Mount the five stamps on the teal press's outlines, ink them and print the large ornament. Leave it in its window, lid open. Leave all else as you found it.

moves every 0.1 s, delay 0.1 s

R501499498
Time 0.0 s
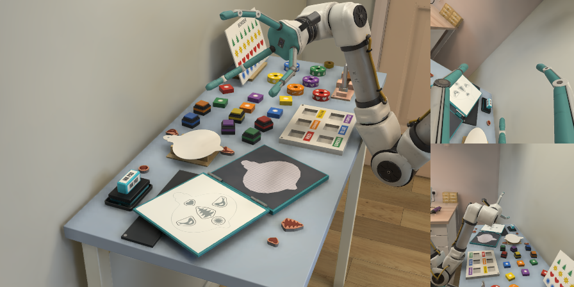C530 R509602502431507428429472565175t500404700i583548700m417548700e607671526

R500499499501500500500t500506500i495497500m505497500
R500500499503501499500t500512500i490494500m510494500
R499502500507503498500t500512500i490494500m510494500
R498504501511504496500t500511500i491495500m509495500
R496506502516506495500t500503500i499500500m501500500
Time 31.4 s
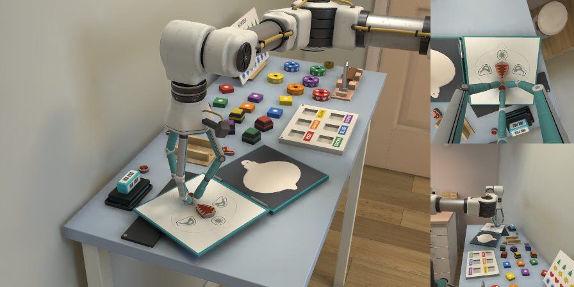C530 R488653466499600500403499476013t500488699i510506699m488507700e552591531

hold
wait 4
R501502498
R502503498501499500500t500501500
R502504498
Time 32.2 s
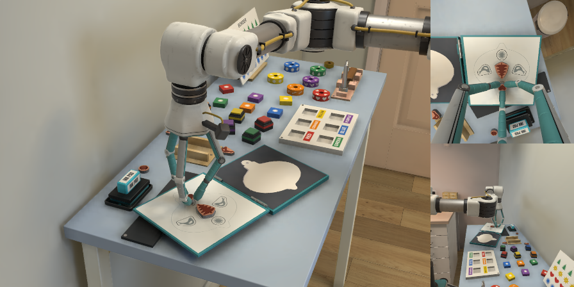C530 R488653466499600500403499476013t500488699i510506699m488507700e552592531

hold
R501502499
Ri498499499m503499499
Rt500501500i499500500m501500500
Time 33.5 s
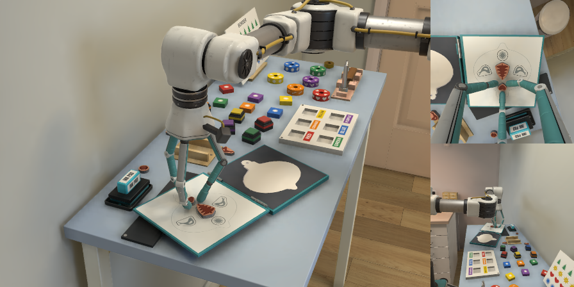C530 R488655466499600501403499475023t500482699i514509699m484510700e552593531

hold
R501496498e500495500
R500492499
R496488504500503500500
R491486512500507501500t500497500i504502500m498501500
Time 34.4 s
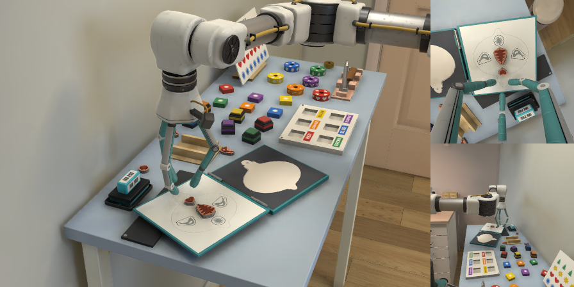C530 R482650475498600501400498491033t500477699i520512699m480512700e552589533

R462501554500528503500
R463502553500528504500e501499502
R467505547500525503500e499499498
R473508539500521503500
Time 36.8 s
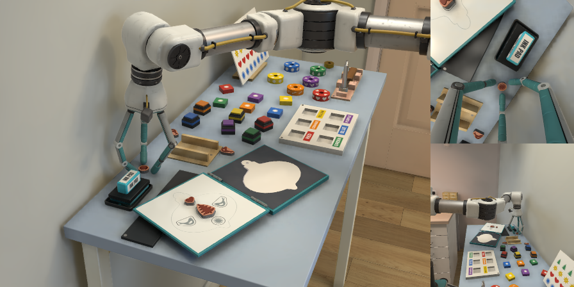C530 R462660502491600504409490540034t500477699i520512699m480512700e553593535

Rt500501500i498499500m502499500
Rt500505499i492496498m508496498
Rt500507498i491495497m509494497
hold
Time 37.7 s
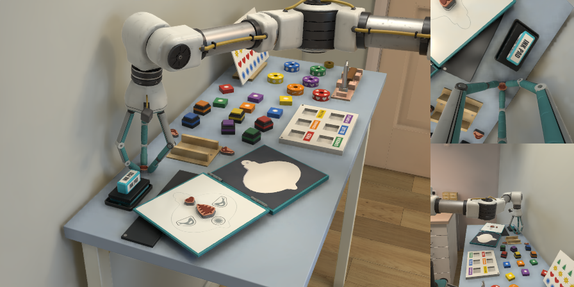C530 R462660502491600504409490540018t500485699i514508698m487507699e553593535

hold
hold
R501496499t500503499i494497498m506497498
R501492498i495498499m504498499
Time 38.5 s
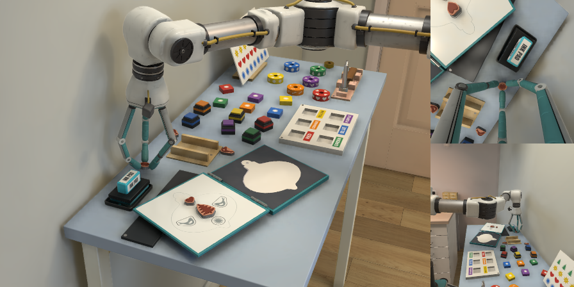C530 R463656500491600504409490540019t500484699i514508699m487508699e554592535

R538488453500504500500
R543489447500504500500m503499499
R545491444500504499500i497499499
R545492443500504499500t500501500
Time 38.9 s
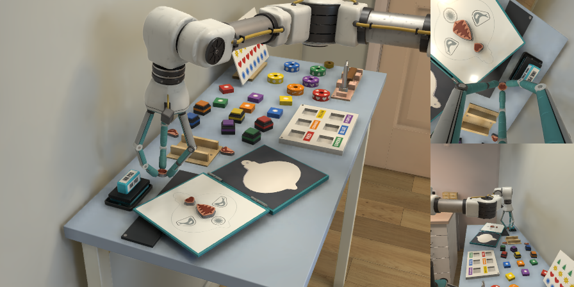C530 R475652485491599505411490544019t500484699i514509699m486508699e555591537

R545491443500505499500e494499489
R545491443500505499500e493497487
R544492444500505499500e492497484
R542495448500504499500e492499483
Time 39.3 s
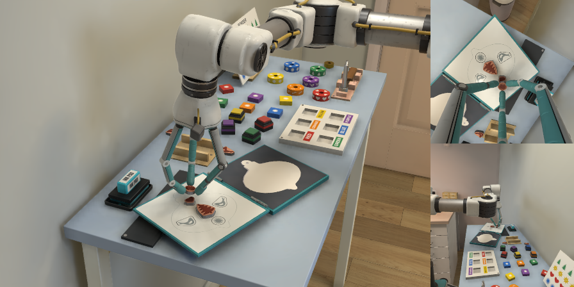C530 R490649467491599505413490549019t500484699i514509699m486508699e553591534

R533500458500503500500
R524506470
R513510483
R506510492499501499500
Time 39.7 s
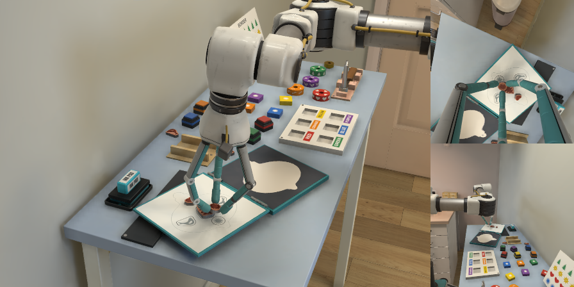C530 R500650453491599506415490552019t500484699i514509699m486508699e550591529

R502507497
hold
R501501499500500500500
hold
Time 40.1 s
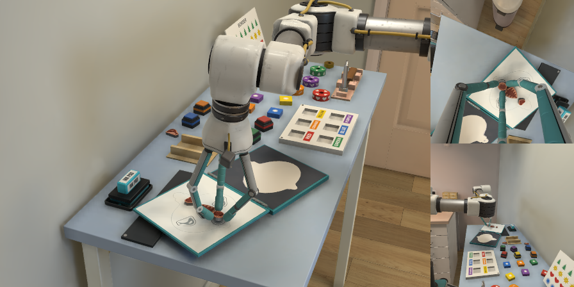C530 R501653452492600505415491552019t500484699i514509699m486508699e550593528

hold
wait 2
R500501499
R500503498501500500500
R500504498
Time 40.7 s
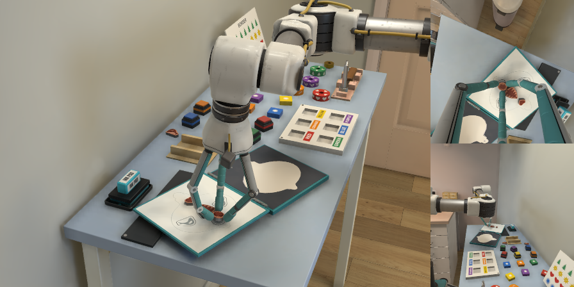C530 R501653452492600505415491552019t500484699i514509699m486508699e550593529

R501503498
hold
R501501499i498499500m502500500
Rt500501500i499500500m501500500
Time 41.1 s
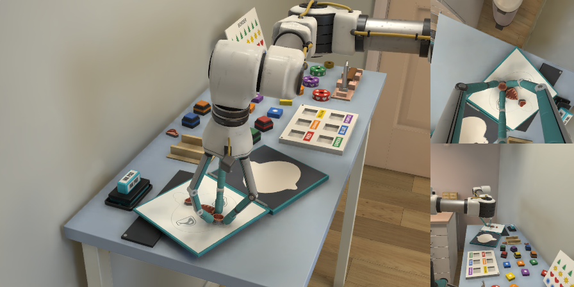C530 R501654452492600506415490552019t500484699i514509699m486508699e550593528

Rt500499500i501500500m499500500
Rt500498500i501501500m499500500
Rt500497500i502501500m498501500
hold
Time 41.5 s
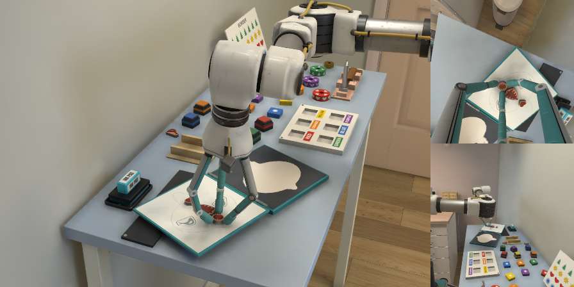C530 R501654452492600506415490552022t500483699i516509699m485508699e550593528

hold
Rt500497501i499500500
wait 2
R500496499
R501492500501499500500t500497501
R501488505501497500500t500498500
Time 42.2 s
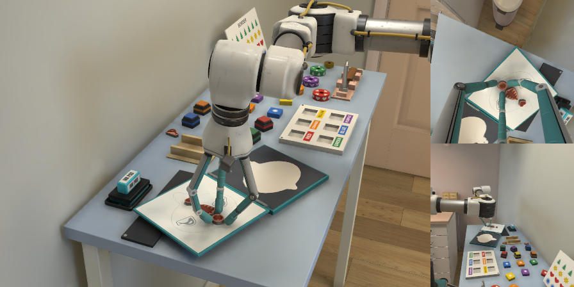C530 R501654452492600506415491552025t500480700i516510699m484509699e550593528

R502486514502495500500t500498500i502501500m498501500e504483511
R502488531504491499500t500493499i507504500m492504500e509482521
R503492546506486498500t500490500i511506500m489506500e514485529
R503497557507482497500e519482535
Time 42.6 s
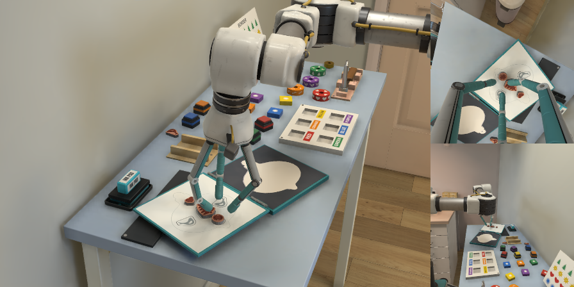C530 R501650459492599508412489546035t500475699i520512699m480512699e551589531

R504499563508480497500e523478538
R505500566508480496500e525480538
R505500566508480496500e526488537
R504501567508480495500e526493534
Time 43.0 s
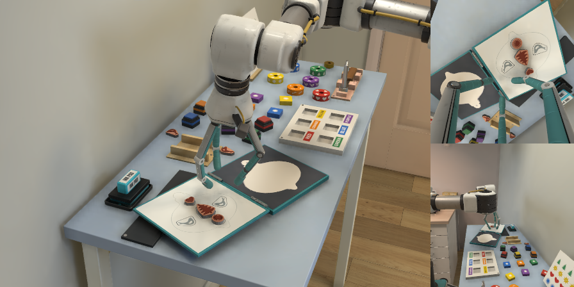C530 R503650480493599515403490524049t500469700i527516699m473515699e559583544

R504502567509479495500
R504501566509479494500
R505501565509480494500
R504502561508482494500
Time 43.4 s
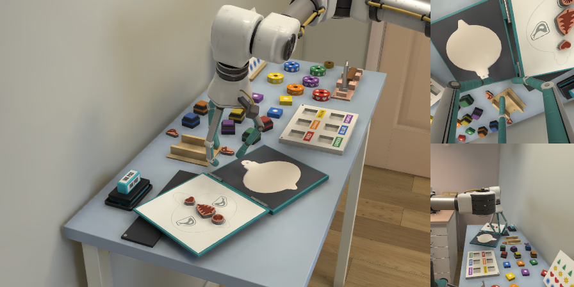C530 R504651504495597523400495499049t500469700i527516699m473516699e568581555

R504504554507484495500
R503506539505488496500
R502506524504492497500
R501504511
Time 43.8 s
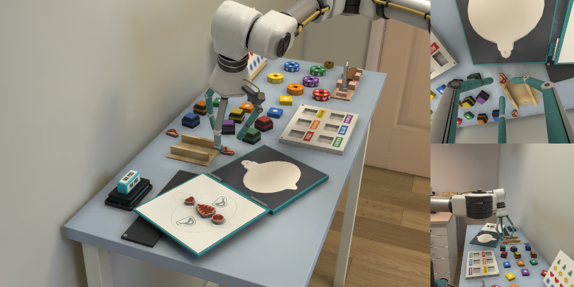C530 R506652521496596528402501482049t500469700i527516699m473516699e576581562

R501501504
hold
hold
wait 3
R497499499496506505500
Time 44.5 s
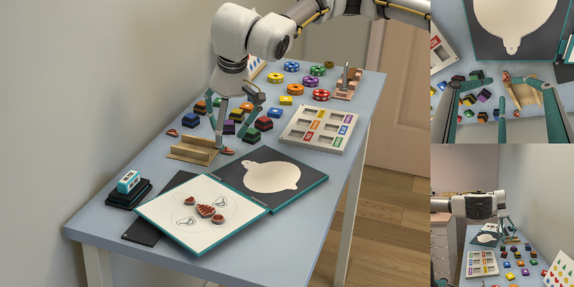C530 R506653523496595530402503480049t500469700i527516699m473516699e577582563

R494500499492514510500
R490501500486524516500e522511518
R487503499481532520500
R484503500477537522500
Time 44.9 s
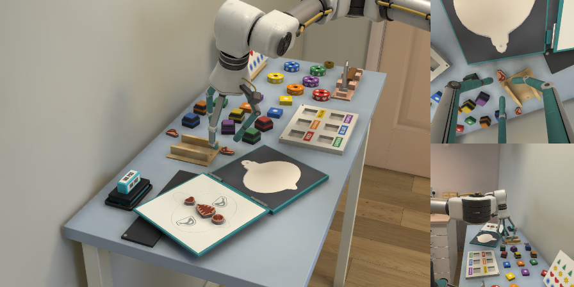C530 R503654523489597521401489498049t500469700i527516699m473516699e580584566

R485504500476537520500
R488505500480530515500
R492506499486520510500
R496506499492511506500
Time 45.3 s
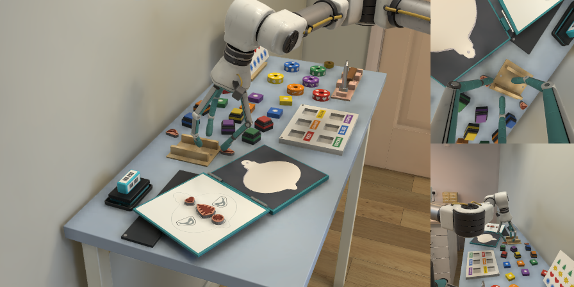C530 R497656522473596505412474540050t500469700i527516699m473516699e590591573

R500505500
R505504503
R509502505
R511501506
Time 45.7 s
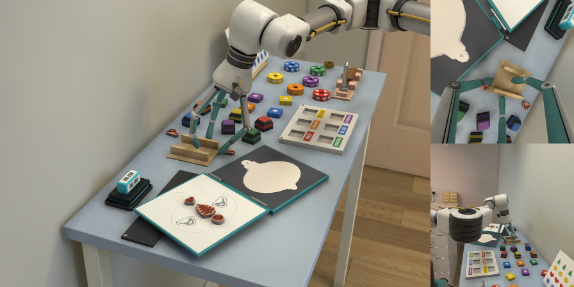C530 R497657523470595502416473547050t500469700i527516699m473516699e593594574

R511499506
R507495504
R503491501
R500489499e500492501
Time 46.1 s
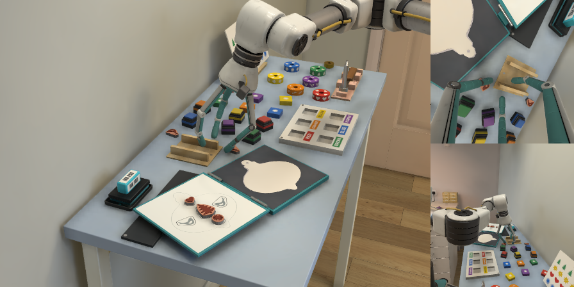C530 R500657525470595502416472547050t500469700i527516699m473516699e597594576

R500488498
hold
R501494498
hold
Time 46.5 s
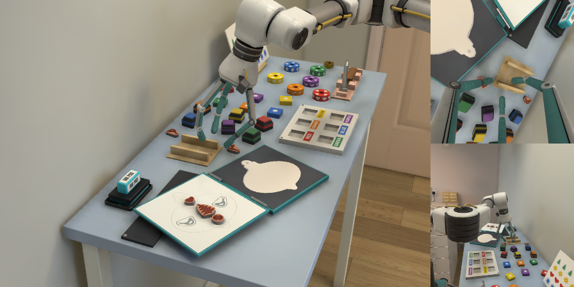C530 R500654525470595502416473547050t500469700i527516699m473516699e596592576

hold
hold
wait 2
R503499499502493497500t500506500i496497500m504498500
R507498499504484494500
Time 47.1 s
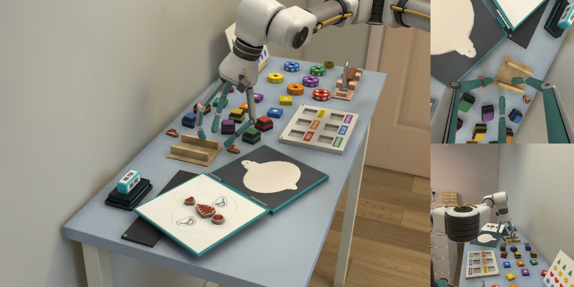C530 R500654525470595502416473547050t500469700i527516699m473516699e596591576

R513497498507469488500t500506500m504498500
R518497497509456484500
R520498496508449481500t500506498i493496498m507496498
R520500496506450482500t500500499i498499500m502499500e485489491
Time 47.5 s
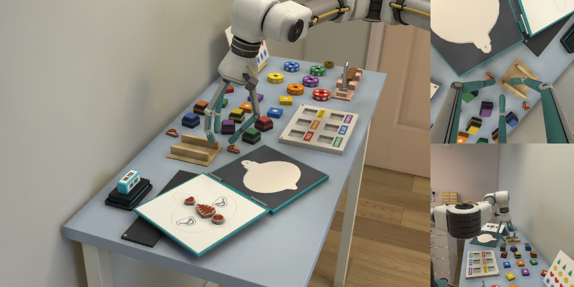C530 R504654524480598501404480519039t500476700i523513699m477513699e594589575

R516502497503461485500t500499500
R511503497501474490500
R506503498501486495500
hold
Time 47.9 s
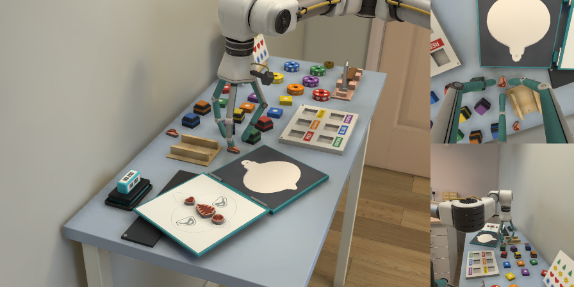C530 R511655524498600500404498471035t500476699i521512699m479512699e590586573

R501500499
hold
R500498499500500500500
hold
hold
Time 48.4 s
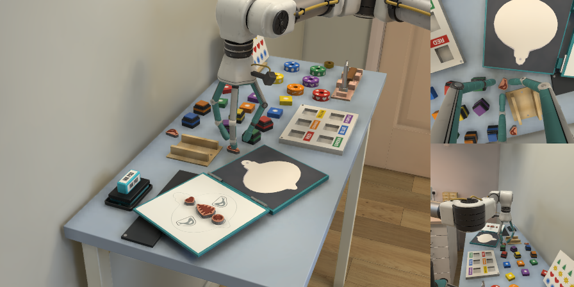C530 R511655524500600500406500466035t500476699i521512699m479512699e589586572

hold
R498501499t500502500i498499500m502499500
R496504499t500503499i496498499m504498499
R496509499t500507499i492495498m509495498
R496511499t500501500i499500500m501499500
R498510499t500504499i496498499m504497499
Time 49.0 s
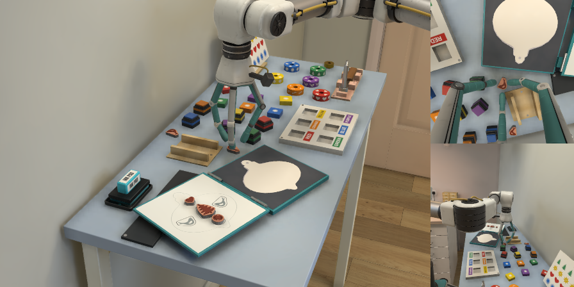C530 R510656524500600500406500466027t500479699i517510698m483510698e588587572

R499507499t500497501i503502502m496502502
R500504499t500498501m497502501
hold
hold
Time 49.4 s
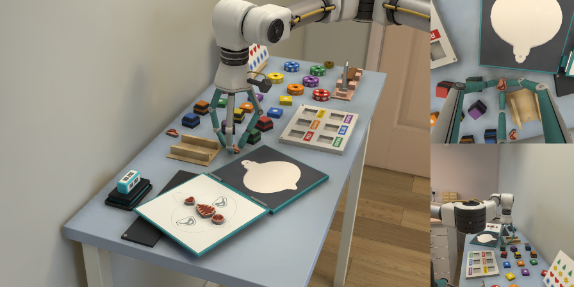C530 R509660524500600500406500466027t500479699i517510699m483510699e588588572

Rt500503500i497498500m503498500
Rt500505500i495497500m504498500
Rt500505500m504498500
Rt500505500i496498500m504498500
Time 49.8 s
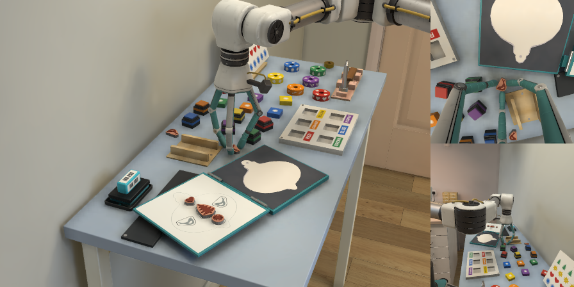C530 R509660524500600500406500466022t500482700i514508700m485509699e588589572

Rt500503499i496497498m504498499
Rt500506497i490494496m509495496
hold
Rt500506498i492495497m507495497
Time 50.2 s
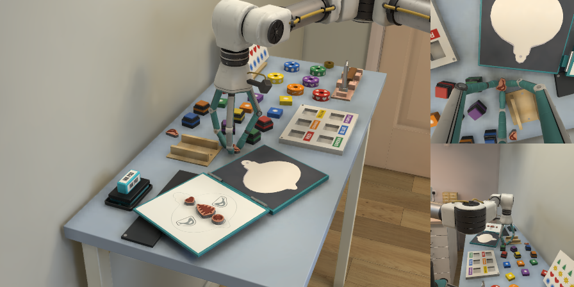C530 R509660524500600500406500466019t500483699i513507699m486508699e588589572

hold
hold
R501496499t500505499i493496498m505497499
R500493498t500504499i494497498m504497499
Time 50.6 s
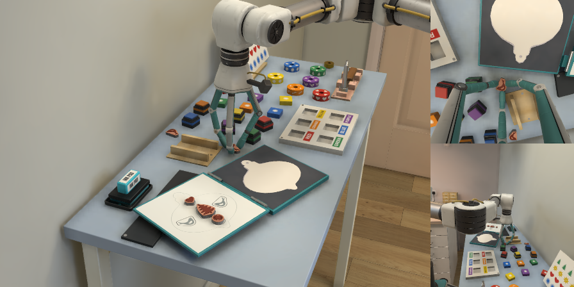C530 R509660524500600500406500466019t500483699i513507699m486508699e588589572

R500488495500496500500t500503499i495497498m503498499
R499485490500491500500i496497499
R498485477500478500500i497497499m503498499
R497488464500464500500t500502500i497498499e482494488
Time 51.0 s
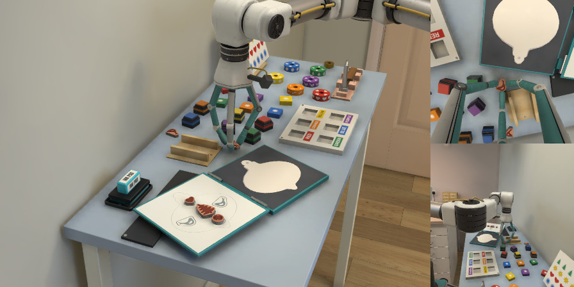C530 R509656522500600500408500460020t500483699i513508700m486508699e587587571

R495491451500451500500e475495482
R495493444500442500500m502498499e471496478
R494493440500438500500i497498499
R494494439500436500500
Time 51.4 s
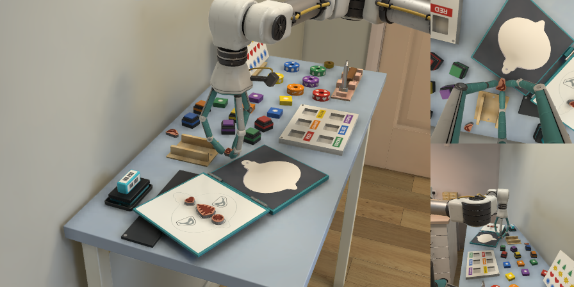C530 R507654507500600500443500418020t500483700i513508700m485508699e580585566

R494494438500436500500
R494495438500436500500
R494494438500436501500e469499465
R494495439500436501500e472498466
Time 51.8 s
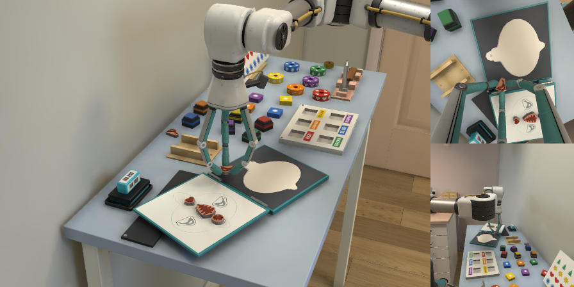C530 R505652487500600500513500401020t500483700i513508700m485508699e568585556

R495496445500442501500e475498467
R496499453500450501500e479501470
R497502467500465501500
R499503479499479501500
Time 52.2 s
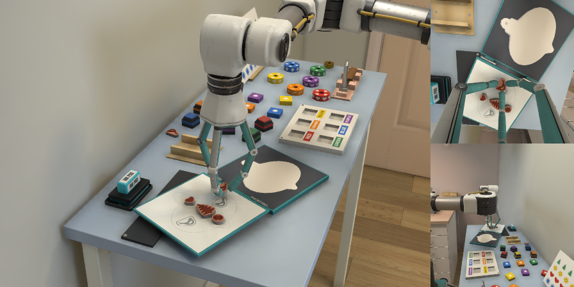C530 R503651469499600500570500429020t500483700i513508700m485508699e559584544

R500503490499490501500
hold
R501500498500499500500
R501499499
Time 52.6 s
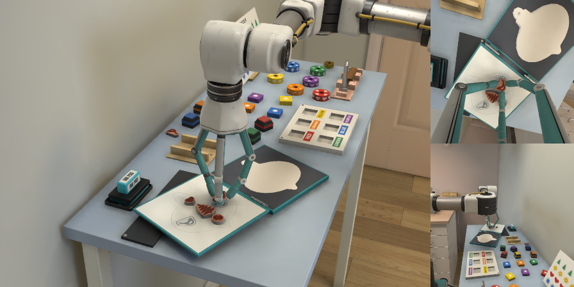C530 R502652466499600499579500439020t500483700i513508700m485508699e557586541

Rt500503499i498497499m502499500
hold
hold
R500501499501498500500
R500503499502497499500
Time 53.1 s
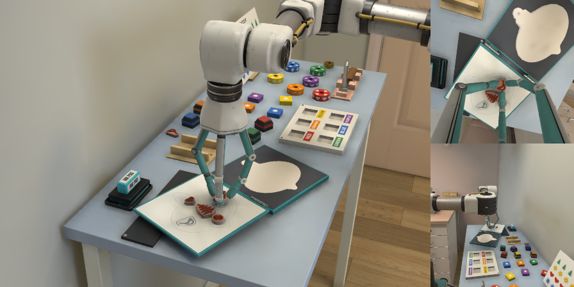C530 R502652466499600499579500439020t500483699i514507700m485508700e557586541

R500504499
hold
R501502499i497498499
Rt500502499i498499499
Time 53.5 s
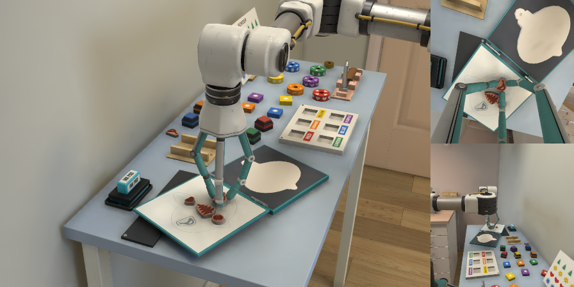C530 R502654466500600500581500441020t500483699i514507700m485508700e556586540

R501500498t500501500i499499500m501500500
Rt500499500i501500500m499500500
Rt500498500i501500500m499501500
Rt500498500i502501500m498501500
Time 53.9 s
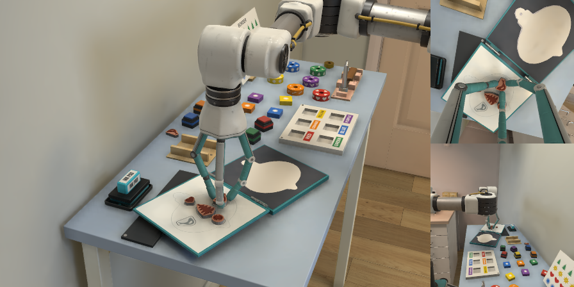C530 R502654466500600500581500441021t500482699i514508700m485509700e556586540

Rt500497500i502501500m497501500
Rt500498500i504502500m498501500
Rt500499500
Ri502501500
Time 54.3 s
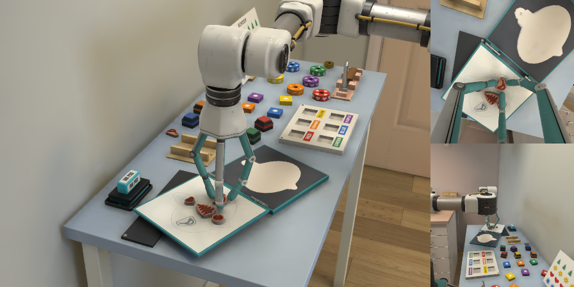C530 R502654466500600500581500441027t500479699i517509700m482510700e556586540

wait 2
R501497499
R500494499
R500489501
R498486505500501500500t500497500i502502500m497502500
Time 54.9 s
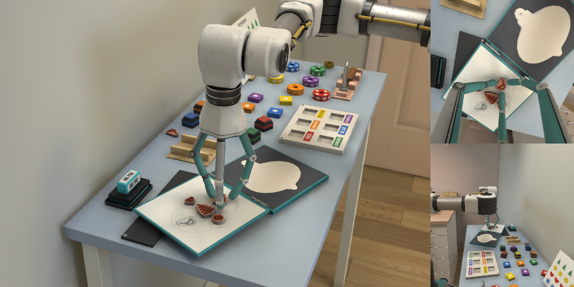C530 R502653466500600500581500441029t500479699i518510700m482510700e556586540

R495487514499503500500t500492500i507505500m493505500
R491491525499505500500t500487500i511507500m488507500
R487496535498507500500t500484500i514508500m486508500
R484499542498509500500t500483500i515509500m485509500
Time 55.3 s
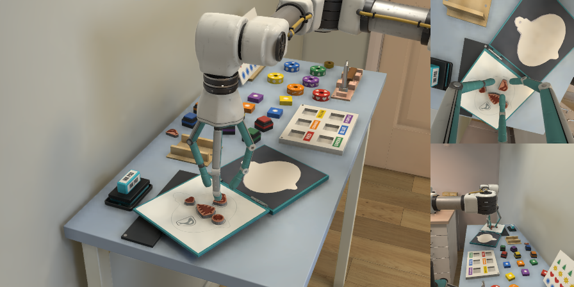C530 R501650470500600500579500439044t500471699i525514700m476514700e558584542

R482500546498510500500t500483500i516509500m484509500
R482501548498510499500t500483500i516509500m484509500
R482501548498510499500t500483500i516509500m484509500e513501517
R482501548498510499500t500483500i515509499m485509499
